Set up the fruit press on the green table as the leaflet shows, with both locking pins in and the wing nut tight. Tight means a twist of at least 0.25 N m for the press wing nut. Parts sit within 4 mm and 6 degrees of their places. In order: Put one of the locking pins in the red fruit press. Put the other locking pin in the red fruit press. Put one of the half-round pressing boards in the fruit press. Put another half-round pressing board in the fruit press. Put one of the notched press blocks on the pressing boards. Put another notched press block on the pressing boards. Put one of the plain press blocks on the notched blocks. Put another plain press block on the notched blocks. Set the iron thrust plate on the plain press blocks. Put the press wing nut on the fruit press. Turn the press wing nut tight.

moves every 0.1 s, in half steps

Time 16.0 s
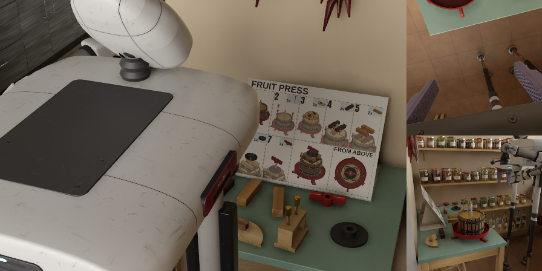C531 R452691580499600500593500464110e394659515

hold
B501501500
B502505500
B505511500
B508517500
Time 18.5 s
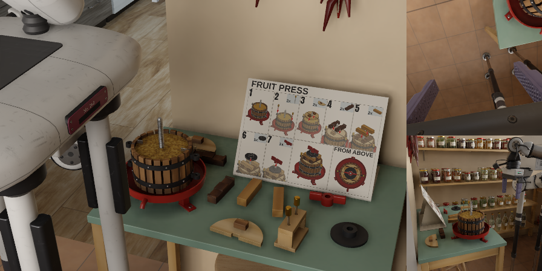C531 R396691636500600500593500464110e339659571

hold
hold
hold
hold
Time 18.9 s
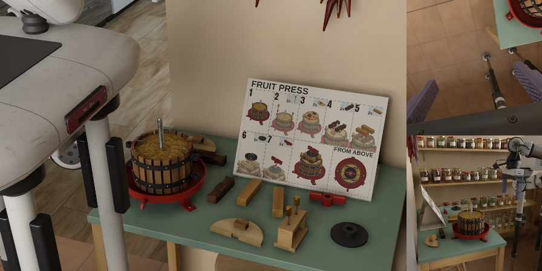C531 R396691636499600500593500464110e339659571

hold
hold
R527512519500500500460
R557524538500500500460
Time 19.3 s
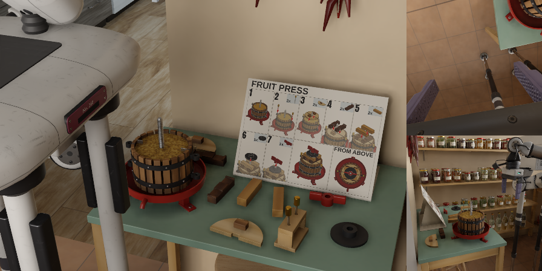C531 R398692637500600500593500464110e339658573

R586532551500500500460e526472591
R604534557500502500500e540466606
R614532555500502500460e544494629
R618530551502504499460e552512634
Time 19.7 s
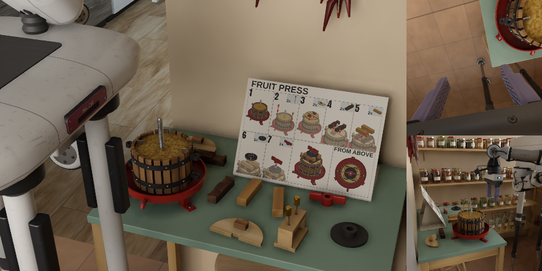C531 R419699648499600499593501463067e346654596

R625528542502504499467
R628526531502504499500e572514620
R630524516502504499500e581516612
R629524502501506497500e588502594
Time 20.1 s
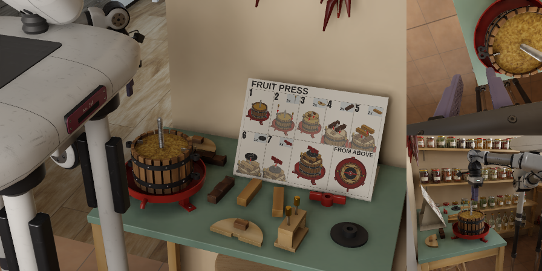C531 R445704655499600500592501460034e361656622

R629520486e594500584
R628516473502504499500e598518583
R627518459500506500500
R624518450499506498500
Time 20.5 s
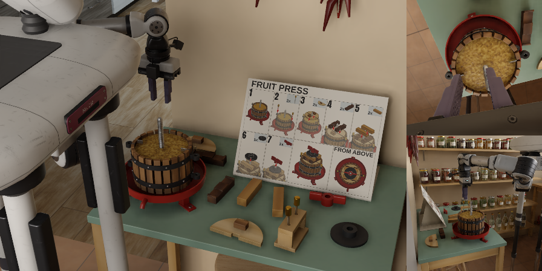C531 R472708650499600500590501457034e383657639

R618516439e608500548
R612516434501502497500e612522547
R610518430501504497500
R607518425500504500500
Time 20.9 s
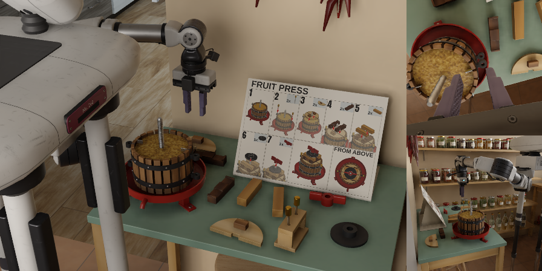C531 R493711638500600500589500455034e406659649

R605518422
R604520420
R601524419499502498500
R600526417
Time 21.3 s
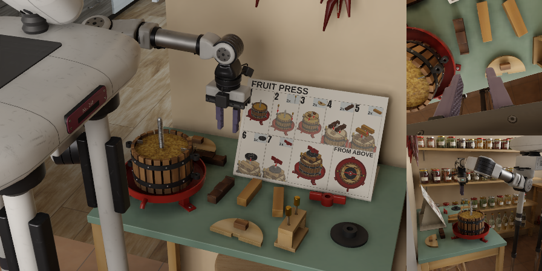C531 R515716622499600500589501454034e433658650

R598528418
R598530418
R598536418
R596540419502500499500
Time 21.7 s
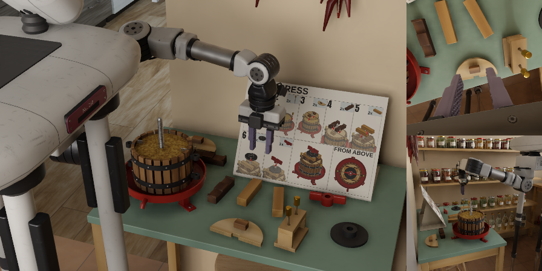C531 R539723602499600500588500453034e459661644

R590546425
R579550434
R558550454
R536546471
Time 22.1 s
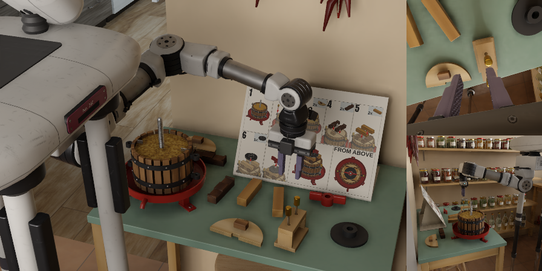C531 R555733588499600500588501453034e478667634

R518528487
R505510497
hold
hold
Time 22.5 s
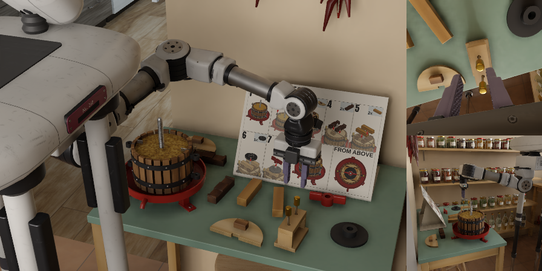C531 R558736586500600500589500454034e480669633

R506522494500502500500
R512546488500504500500
R510556489
R504550495
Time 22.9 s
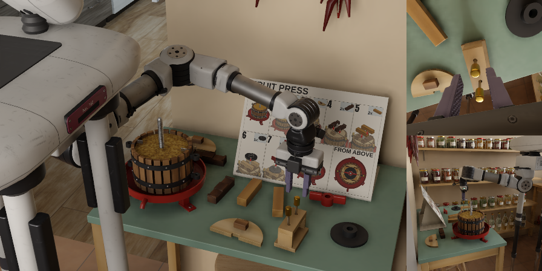C531 R559742585500600500588500452034e483673632

R502542499
R500536500
R500520500
hold
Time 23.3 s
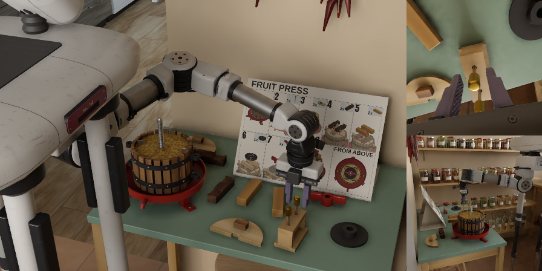C531 R560751584500600500588500452034e484677632

hold
R500500500500502500466
hold
hold
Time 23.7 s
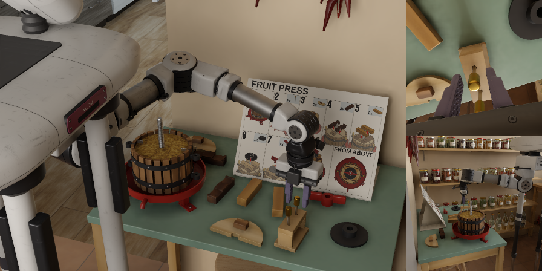C531 R560751584500600500587500451034e484677632

hold
hold
hold
hold
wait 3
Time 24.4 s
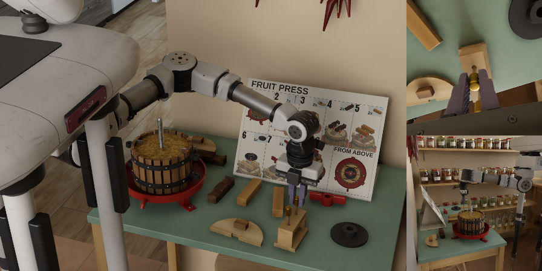C531 R560751584500600500587500451014e484677632

R500466500
R500432500
R501410502500498500500
R494408506500492500500
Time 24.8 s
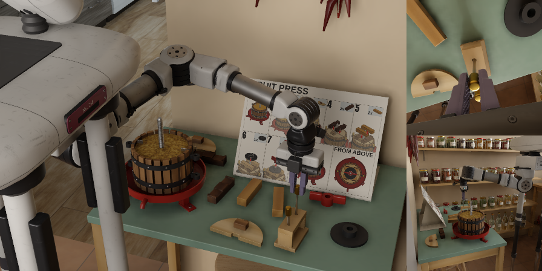C531 R559739584500600500588500452014e483671631

R467418527500468500500
R435432551500444500500e426442537
R412448567498430501500e402456551
R400458571498426501500e392480557
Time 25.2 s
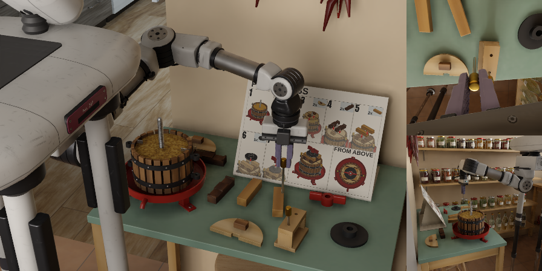C531 R548725593500600500599500484014e469660638

R396464569498424501500e386486551
R395464567498424501500e386500547
R394464565499426503500e381498538
R393466566499426503500e375490525
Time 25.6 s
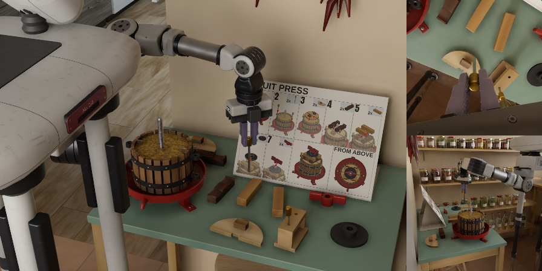C531 R526717607500600500593500538014e444659648

R388466566501426502500e371504521
R388466569500426500500e366504510
R390470570498430501500e367494495
R399478565498434501500
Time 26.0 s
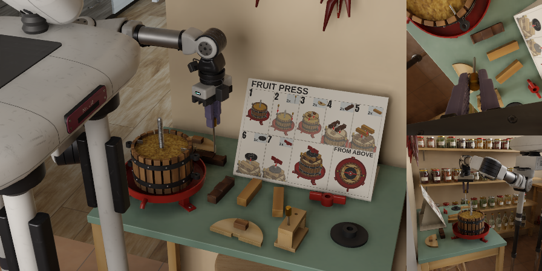C531 R503710622501600500561500579014e416658650

R423492550501448502500
R450504537501462502500
R476506519498480501500
R492502507500492500500
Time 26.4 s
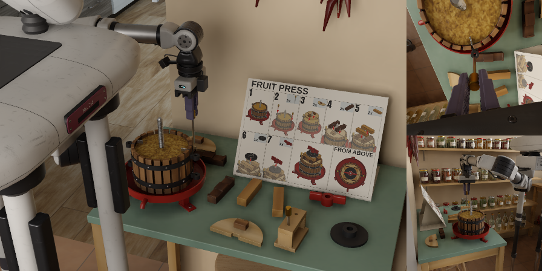C531 R491710629500600500537500593014e401657647

hold
hold
R507506496500502500500
R510514494
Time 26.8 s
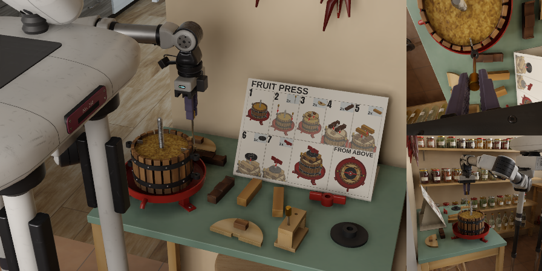C531 R491710630500600500535500594014e402657647

R511520496
R506520499
R502522499
R499522498500502500500
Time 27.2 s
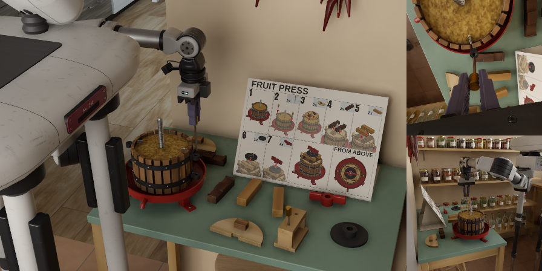C531 R493714629500600500536500593014e404659648

R499522498
R500522500
R500524500
R500526500
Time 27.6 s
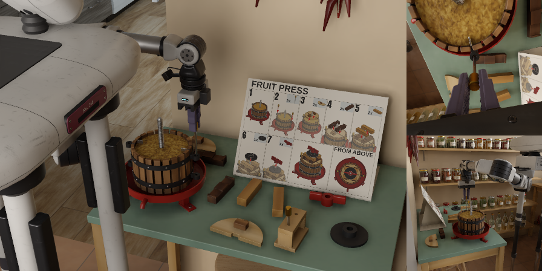C531 R492719629500600500537500593014e404661649

R502534499
R501542497
R501548497
R501550497
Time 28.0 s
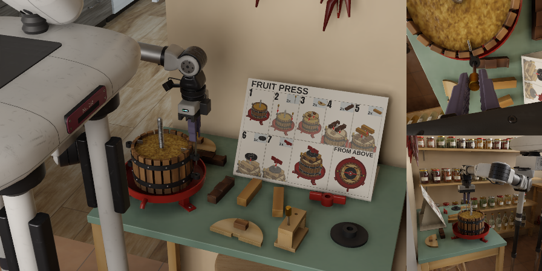C531 R492728629499600501537499593014e405664650

R501550497
R501548497
R501540497
R502528496497500499500
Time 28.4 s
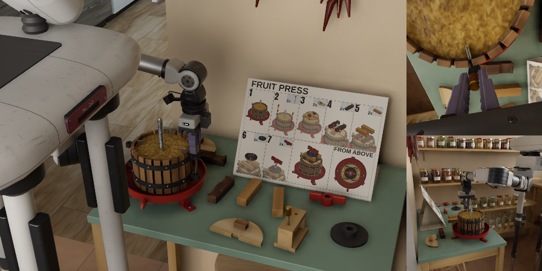C531 R492738629500600501536499593014e405668651

R502514496
hold
hold
hold
R500500500500500500500
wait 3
R502498499500500500511
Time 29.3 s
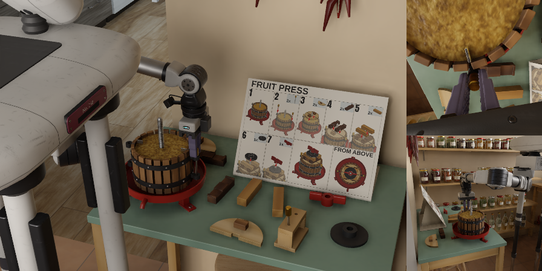C531 R492740629499600500536500593014e405669651

hold
hold
R500500500
hold
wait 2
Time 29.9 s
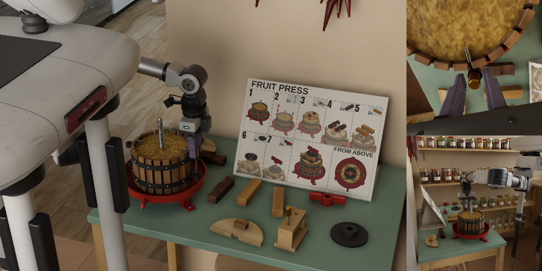C531 R492740629499600501536500593025e406669651

R501472497499500498500
R504446495499502498500
R518440483500508500500
R536454467500518500508
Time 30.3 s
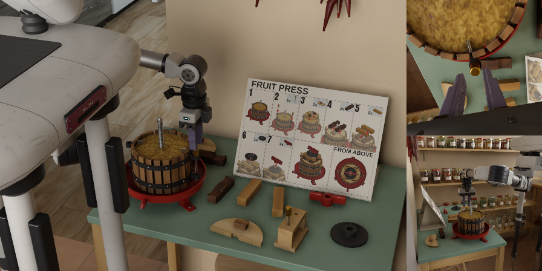C531 R493732628500600500537500593025e406665651

R565480441500536500500
R587502420500550500500
R596516408500560500500
R598518407500564500500
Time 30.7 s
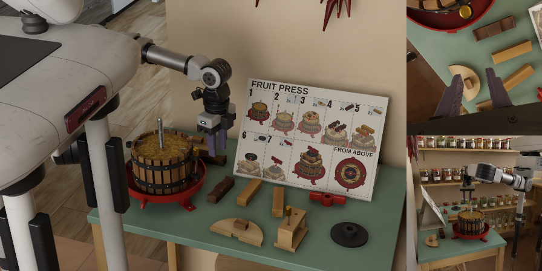C531 R508729615500600500562500578033e429665652

R600518406499568498500
R601518407499570498500
R601514407499570498500
R600512410501568497500
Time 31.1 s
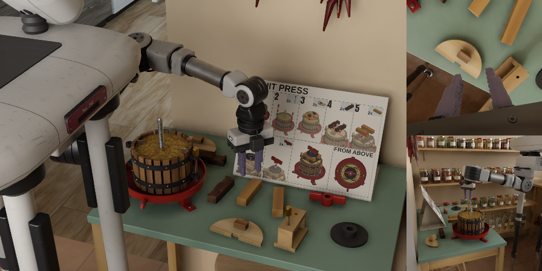C531 R532733592500600500594500533033e458670646

R598512414501562497500
R592514420499554498500
R574520437500540500500
R552524458500526500500
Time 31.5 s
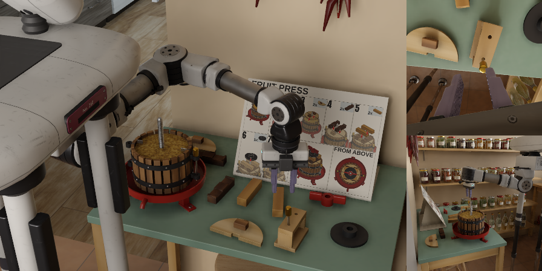C531 R549735577500600499600500497033e480674634

R525516480501512497500
R509506495
hold
hold
